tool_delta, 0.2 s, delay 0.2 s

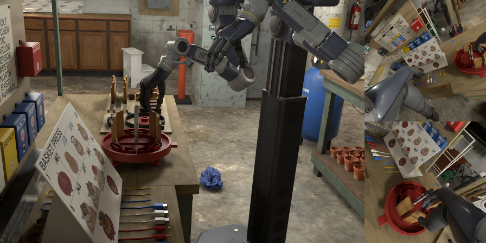R -88 442 1383, -1 100 -2, -79 -2 -62, 24, tips 15 27 125, 23 66 126, 7 67 126, -10 40 66, -22 39 59. L 135 237 1152, 0 100 0, 90 0 43, 96, tips 15 12 123, 21 -106 124, 4 -106 125, -13 -107 122, -28 -104 102. Base. Camera 621, 1 34 94, 100 -4 0

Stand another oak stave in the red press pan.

R501502429500500500501t500499500m500500500r500500500l500500500 L499500500 B500500500
